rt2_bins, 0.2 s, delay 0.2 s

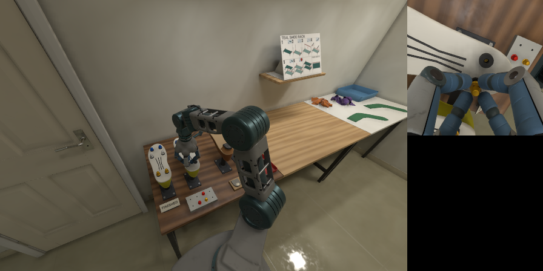R 516 12 202, 0 0 -100, -93 37 0, 19, tips 0 -20 156, 19 0 156, 0 19 156, -18 0 156. Base. Camera 19 130 795, 71 -30 -64, -39 -92 0

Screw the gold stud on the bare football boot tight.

0 128 128 128 128 128 140 231 128 129 128 128 128 129 128 131 128 125 128 128 128 128 128
